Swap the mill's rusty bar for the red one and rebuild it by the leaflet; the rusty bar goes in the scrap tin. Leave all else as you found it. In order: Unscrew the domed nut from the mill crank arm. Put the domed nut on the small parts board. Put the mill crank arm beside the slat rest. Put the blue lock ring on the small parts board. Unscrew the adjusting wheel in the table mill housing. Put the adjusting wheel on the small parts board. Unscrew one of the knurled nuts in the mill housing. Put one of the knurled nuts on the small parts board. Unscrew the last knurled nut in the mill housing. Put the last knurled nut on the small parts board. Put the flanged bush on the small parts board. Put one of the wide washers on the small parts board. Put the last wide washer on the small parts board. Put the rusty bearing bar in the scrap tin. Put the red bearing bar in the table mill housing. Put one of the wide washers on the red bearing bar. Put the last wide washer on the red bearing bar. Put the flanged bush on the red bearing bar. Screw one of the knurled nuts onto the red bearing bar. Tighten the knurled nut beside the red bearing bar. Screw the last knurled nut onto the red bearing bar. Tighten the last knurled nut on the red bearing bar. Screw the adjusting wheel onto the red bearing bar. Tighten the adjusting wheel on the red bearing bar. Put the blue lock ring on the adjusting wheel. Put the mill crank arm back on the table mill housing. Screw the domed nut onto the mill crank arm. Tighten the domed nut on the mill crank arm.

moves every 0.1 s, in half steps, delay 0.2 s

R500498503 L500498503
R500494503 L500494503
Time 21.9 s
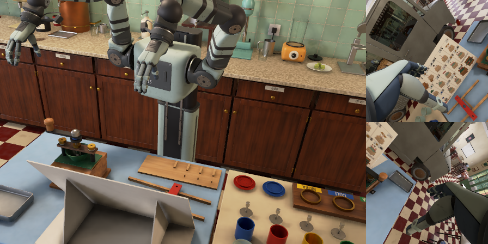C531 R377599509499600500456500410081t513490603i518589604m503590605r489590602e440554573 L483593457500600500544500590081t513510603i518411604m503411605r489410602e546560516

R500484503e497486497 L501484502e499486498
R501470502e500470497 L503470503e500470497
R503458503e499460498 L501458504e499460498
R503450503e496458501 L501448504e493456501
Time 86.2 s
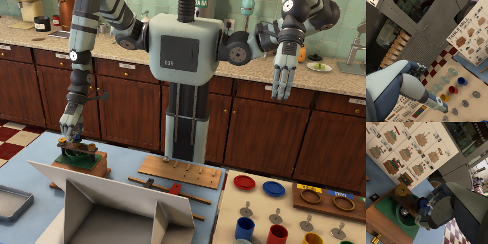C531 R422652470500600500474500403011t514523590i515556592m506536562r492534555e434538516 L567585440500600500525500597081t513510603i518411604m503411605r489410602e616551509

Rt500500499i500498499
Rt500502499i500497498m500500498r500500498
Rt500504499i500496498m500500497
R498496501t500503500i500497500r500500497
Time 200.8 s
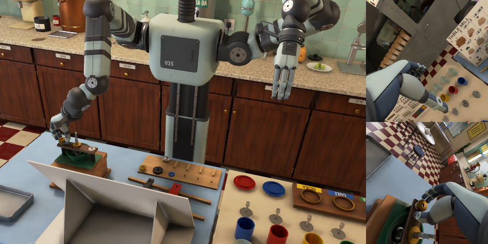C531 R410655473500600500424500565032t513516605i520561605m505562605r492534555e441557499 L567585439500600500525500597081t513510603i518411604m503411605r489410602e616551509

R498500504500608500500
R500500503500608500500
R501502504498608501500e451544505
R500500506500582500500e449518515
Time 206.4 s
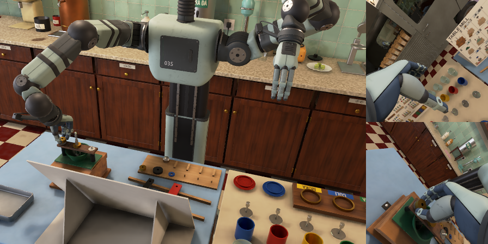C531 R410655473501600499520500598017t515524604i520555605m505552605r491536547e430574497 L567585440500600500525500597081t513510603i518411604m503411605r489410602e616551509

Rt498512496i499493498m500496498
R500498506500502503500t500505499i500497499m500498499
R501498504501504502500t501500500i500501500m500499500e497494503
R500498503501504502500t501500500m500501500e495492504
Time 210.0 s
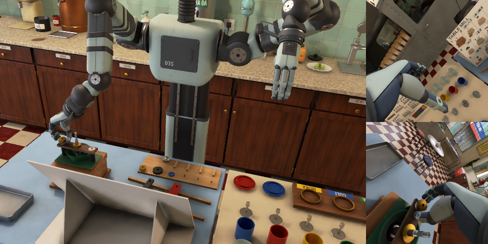C531 R410655473500600500413500549032t513517605i520562605m505562605r492534555e443553501 L567585440500600500525500597081t513510603i518411604m503411605r489410602e616551509

R498500504498608501500
R498500504500608500500
R501500504500608500500
R501500504500608500500e447544506
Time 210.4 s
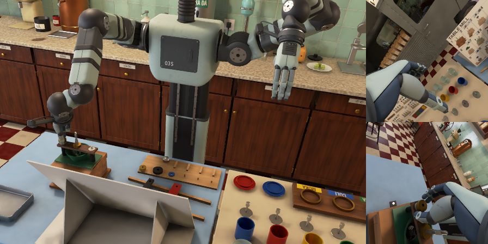C531 R410655473499600500477500597032t513517605i520562605m505562605r492534555e437566496 L567585439500600500525500597081t513510603i518411604m503411605r489410602e616551509

R500500503500582500500
R498500504500540500500
hold
hold
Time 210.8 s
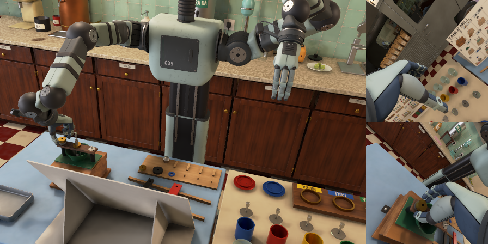C531 R410655473500600500550500587032t513517605i520562605m505562605r492534555e427575497 L567585440500600500525500597081t513510603i518411604m503411605r489410602e616551509

hold
hold
Rt500502500i500499500m500499500
Rt500506500i500496500m500496500
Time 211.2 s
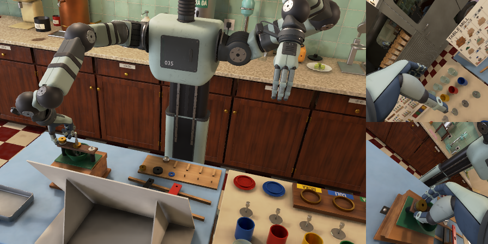C531 R410655473500600500554500584032t513517605i520562605m505562605r492534555e426576498 L568585440500600500525500597081t513510603i518411604m503411605r489410602e616551509

hold
Rt499505500i500496500m500496500
Rt499505500i500496500m500496500
Rt499500500i500496500m500496500
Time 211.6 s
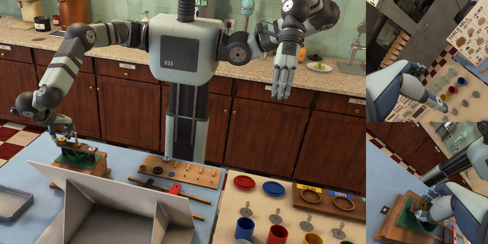C531 R410655473500600500553500585025t513521605i520559605m505559605r492534555e426576498 L567585440500600500525500597081t513510603i518411604m503411605r489410602e616551509

Ri500501500m500496500
Rt500504499i500499500m500499500
Rt501511497i499496499m500498499r500500499
Rt501514496i499494498m500496498r500500497
R501500504500492500500t501511497i499495499m500496498
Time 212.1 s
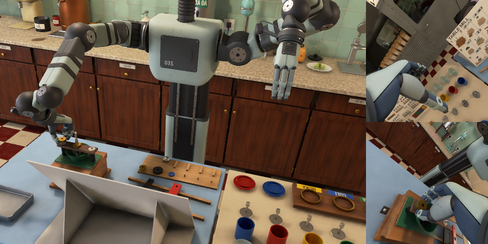C531 R410655473500600500553500585021t513522605i520557605m505556605r492534555e426576498 L567585440500600500525500597081t513510603i518411604m503411605r489410602e616551509

R501500504499454498500t501511497m500495498
R501498504499412498500r500500498
R501498504500394500500t500512497i500494499r500500498
R500498506500392500500i500494498r500500498
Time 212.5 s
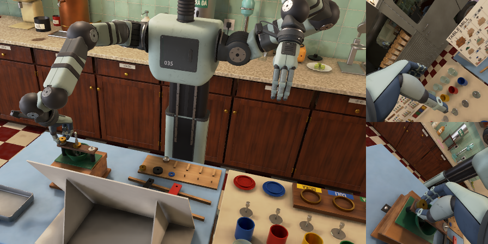C531 R410655473500600500532500595019t514524604i519556605m505555605r492534553e429574497 L567585440500600500525500597081t513510603i518411604m503411605r489410602e616551509

R498498504502390499500t499514496i499493498m500495498r500500498e550442509
R498498504500390497500t499516495m500494498r500500498
R498498504499390498500r500501498
R500498503499392498500r500501498
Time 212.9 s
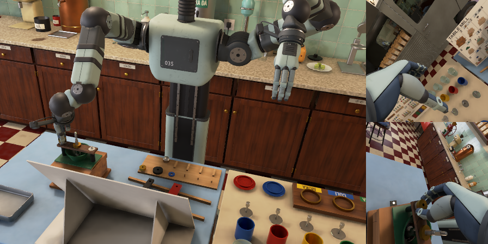C531 R410655473500600500442500582018t513525604i520556605m505555605r492534550e442560498 L568585439500600500525500597081t513510603i518411604m503411605r489410602e616551509

R500498503499392498500
R500498503499390498500
R500498503499390498500t500515495m500493497r500501499
R500498503499392498500
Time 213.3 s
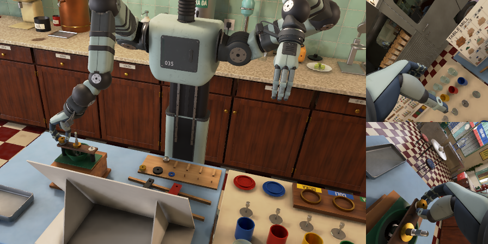C531 R410655473500600500403500522018t513525604i520556605m505556605r492535548e446551502 L567585440500600500525500597081t513510603i518411604m503411605r489410602e616551509

R500500503499398498500
R501500502499404498500e441478533
R501498502499410498500
R501498502499414498500
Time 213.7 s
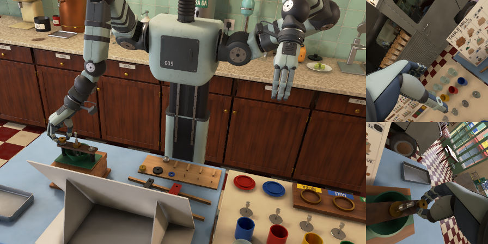C531 R410655474500600501416500446018t513526604i520556605m505556605r492536547e442543508 L567585440500600500525500597081t513510603i518411604m503411605r489410602e616551509

R503500500499416498500t501513496i500492498
R503500500499416498500
R503498500499412498500
R504498499499406498500
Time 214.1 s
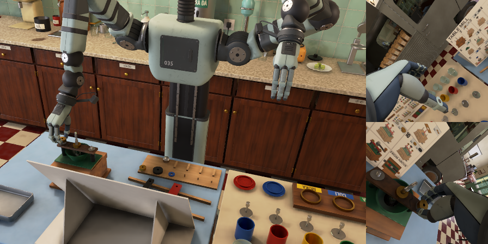C531 R409655474500600500473500404018t512526604i520555605m505556605r492536547e419541522 L567585440500600500525500597081t513510603i518411604m503411605r489410602e616551509

R504498499499396498500
R504498499499390498500
R506500500499388498500
R506498500499388498500t502516496i499496499
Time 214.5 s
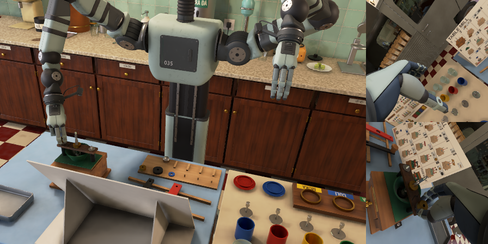C531 R409655474500600500537500407018t512524604i520554605m505555604r492536547e409546527 L567585440500600500525500597081t513510603i518411604m503411605r489410602e616551509

R506498500500388500500
R507498499500388500500
R507498499500388500500
R507500502500388500500
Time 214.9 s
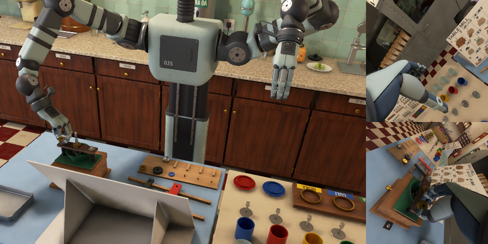C531 R409655474500600500594500465018t512524605i520554605m505555604r492536547e407555521 L567585440500600500525500597081t513510603i518411604m503411605r489410602e616551509

R507500502500390500500
R507500502502390499500
R507500502502390499500
R507500502500390500500
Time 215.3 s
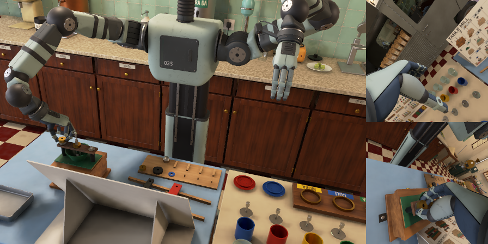C531 R409655474500600499584500555018t513524605i520554605m505555604r492536547e412570508 L567585439500600500525500597081t513510603i518411604m503411605r489410602e616551509

R505500503500392500500e584518447
R505494503501414502500e589500456
R505484503501456502500
R505470503498490501500e518474500
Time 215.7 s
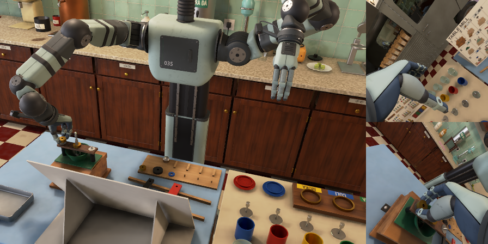C531 R409655473501600500528500596018t513524605i520554605m505555604r492536547e423574500 L567585440500600500525500597081t513510603i518411604m503411605r489410602e616551509

R507454505498506501500e501458513
R519442507500514500500
R543438513500522500500
R571452517501532502500
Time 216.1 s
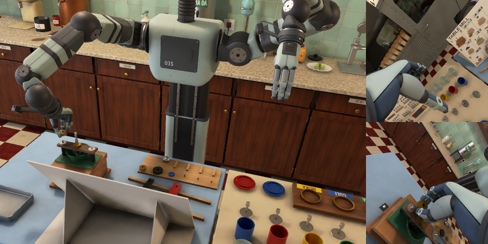C531 R411647474500600500521500598018t513525605i520555605m505556605r492536547e431567498 L567585440500600500525500597081t513510603i518411604m503411605r489410602e616551509

R594480522501540502500
R603506524500548500500
R606520524500554500500
R602528525500558500500
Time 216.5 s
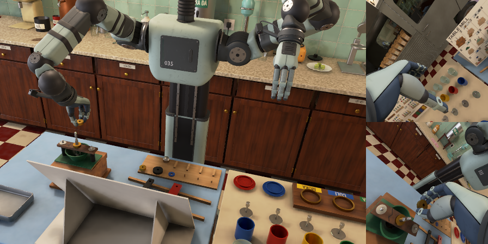C531 R427639477499600500545500589018t513525605i520555605m505556605r492536547e436555502 L567585440500600500525500597081t513510603i518411604m503411605r489410602e616551509

R596536525499560498500
R595542523499562498500
R594548522500562500500t501515495i498494498
R591552522500562500500
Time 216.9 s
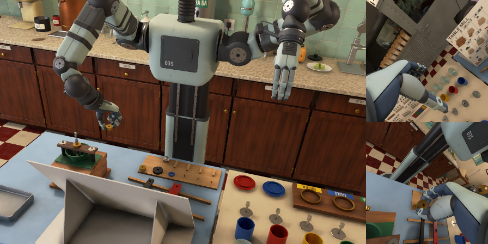C531 R453648482500600500583500556018t513525605i520555605m505556605r492536547e446549503 L567585440500600500525500597081t513510603i518411604m503411605r489410602e616551509

R587558520499562498500
R584560520499558498500
R582562521500554500500e517532480
R582564521500548500500e504540478
